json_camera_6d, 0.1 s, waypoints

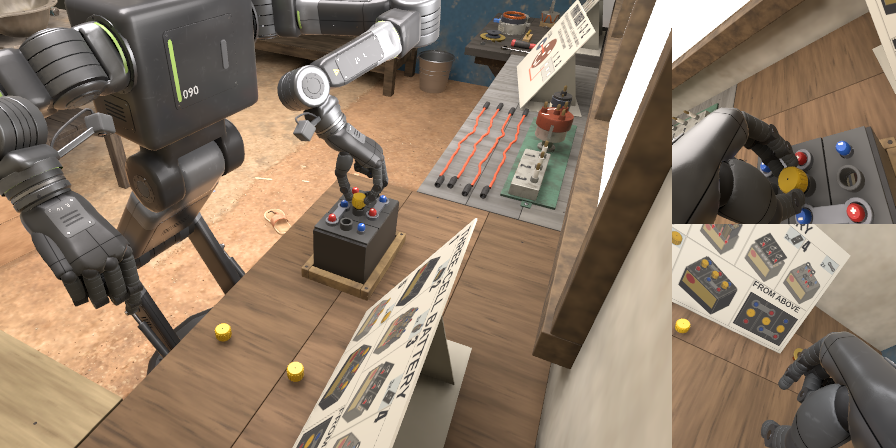R -266 87 596, -1 80 61, 81 36 -46, 20, tips 15 22 124, 15 72 126, 6 44 74, -10 41 66, -21 39 59. L 44 -54 919, -2 79 61, -99 -9 9, 19, tips 16 -29 124, 24 -63 125, 6 -63 125, -10 -43 56, -22 -42 51. Base. Camera 671, 2 -80 -61
{"right": {"position": [-0.266, 0.087, 0.596], "rotation": [0.585, -0.485, 0.650, 0.811, 0.363, -0.459], "gripper": 0.020, "thumb": [0.015, 0.022, 0.124], "index": [0.015, 0.072, 0.126], "middle": [0.006, 0.044, 0.074], "ring": [-0.010, 0.041, 0.066], "little": [-0.021, 0.039, 0.059]}, "left": {"position": [0.044, -0.054, 0.919], "rotation": [-0.125, 0.602, -0.788, -0.992, -0.088, 0.090], "gripper": 0.019, "thumb": [0.016, -0.029, 0.124], "index": [0.024, -0.063, 0.125], "middle": [0.006, -0.063, 0.125], "ring": [-0.010, -0.043, 0.056], "little": [-0.022, -0.042, 0.051]}, "base": [0.000, 0.000, 0.000]}

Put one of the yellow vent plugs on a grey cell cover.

{"right": {"position": [-0.266, 0.087, 0.595], "rotation": [0.576, -0.488, 0.656, 0.817, 0.356, -0.453], "gripper": 0.020, "thumb": [0.015, 0.022, 0.124], "index": [0.015, 0.071, 0.126], "middle": [0.006, 0.044, 0.074], "ring": [-0.010, 0.041, 0.065], "little": [-0.021, 0.039, 0.059]}, "left": {"position": [0.043, -0.053, 0.920], "rotation": [-0.236, 0.589, -0.773, -0.972, -0.155, 0.179], "gripper": 0.004, "thumb": [0.017, -0.041, 0.121], "index": [0.023, -0.057, 0.123], "middle": [0.006, -0.057, 0.123], "ring": [-0.010, -0.042, 0.056], "little": [-0.021, -0.042, 0.051]}, "base": [0.000, 0.000, 0.000]}
